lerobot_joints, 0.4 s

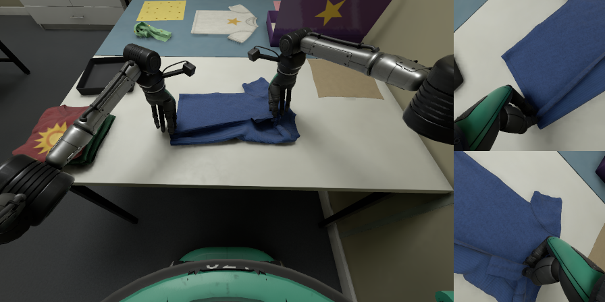R joints 85 23 -95 54 86 -76 32, 575 -156 821, -58 0 -81, 81 -1 -58, 0, tips 14 38 125, 21 51 126, 5 50 125, -13 47 121, -27 48 109. L joints 48 26 -37 81 42 -101 33, 510 175 819, -57 -5 -82, -81 -7 58, 0, tips 16 -38 125, 22 -50 126, 8 -48 126, -13 -47 122, -27 -49 110. Torso joints 256. Base. Head 0 51. Camera 122 0 1295, 54 0 -84, 0 -100 0
{"right_j1.pos": 85.2, "right_j2.pos": 23.5, "right_j3.pos": -94.7, "right_j4.pos": 53.9, "right_j5.pos": 86.0, "right_j6.pos": -75.6, "right_j7.pos": 31.8, "right_grip.pos": 0, "right_thumb_x.pos": 14.2, "right_thumb_y.pos": 37.7, "right_thumb_z.pos": 125.0, "right_index_x.pos": 20.7, "right_index_y.pos": 50.8, "right_index_z.pos": 125.7, "right_middle_x.pos": 4.9, "right_middle_y.pos": 50.1, "right_middle_z.pos": 124.9, "right_ring_x.pos": -12.7, "right_ring_y.pos": 47.0, "right_ring_z.pos": 121.4, "right_little_x.pos": -27.2, "right_little_y.pos": 48.5, "right_little_z.pos": 109.0, "left_j1.pos": 48.1, "left_j2.pos": 25.6, "left_j3.pos": -37.4, "left_j4.pos": 80.5, "left_j5.pos": 41.7, "left_j6.pos": -101.0, "left_j7.pos": 33.5, "left_grip.pos": 0, "left_thumb_x.pos": 16.1, "left_thumb_y.pos": -38.1, "left_thumb_z.pos": 125.2, "left_index_x.pos": 22.3, "left_index_y.pos": -50.0, "left_index_z.pos": 125.6, "left_middle_x.pos": 7.7, "left_middle_y.pos": -47.5, "left_middle_z.pos": 126.1, "left_ring_x.pos": -12.8, "left_ring_y.pos": -47.2, "left_ring_z.pos": 121.6, "left_little_x.pos": -27.3, "left_little_y.pos": -49.3, "left_little_z.pos": 109.6, "t1.pos": 256.2, "forward.pos": 0.0, "left.pos": 0.0, "turn_left.pos": 0.0, "pan.pos": 0.0, "tilt.pos": 51.1}

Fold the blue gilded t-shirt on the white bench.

{"right_j1.pos": 84.1, "right_j2.pos": 22.2, "right_j3.pos": -94.5, "right_j4.pos": 51.6, "right_j5.pos": 86.7, "right_j6.pos": -76.4, "right_j7.pos": 30.5, "right_grip.pos": 0, "right_thumb_x.pos": 19.4, "right_thumb_y.pos": 72.5, "right_thumb_z.pos": 108.3, "right_index_x.pos": 19.2, "right_index_y.pos": 32.2, "right_index_z.pos": 117.6, "right_middle_x.pos": 4.8, "right_middle_y.pos": 42.4, "right_middle_z.pos": 120.7, "right_ring_x.pos": -12.7, "right_ring_y.pos": 47.0, "right_ring_z.pos": 121.4, "right_little_x.pos": -27.1, "right_little_y.pos": 49.2, "right_little_z.pos": 109.0, "left_j1.pos": 47.8, "left_j2.pos": 25.2, "left_j3.pos": -37.5, "left_j4.pos": 79.4, "left_j5.pos": 42.2, "left_j6.pos": -101.7, "left_j7.pos": 33.2, "left_grip.pos": 0, "left_thumb_x.pos": 18.9, "left_thumb_y.pos": -72.1, "left_thumb_z.pos": 109.2, "left_index_x.pos": 18.2, "left_index_y.pos": -30.0, "left_index_z.pos": 116.6, "left_middle_x.pos": 5.3, "left_middle_y.pos": -38.9, "left_middle_z.pos": 120.7, "left_ring_x.pos": -12.7, "left_ring_y.pos": -47.6, "left_ring_z.pos": 121.6, "left_little_x.pos": -27.2, "left_little_y.pos": -49.2, "left_little_z.pos": 109.5, "t1.pos": 256.2, "forward.pos": -0.1, "left.pos": 0.0, "turn_left.pos": 0.0, "pan.pos": 0.0, "tilt.pos": 51.0}
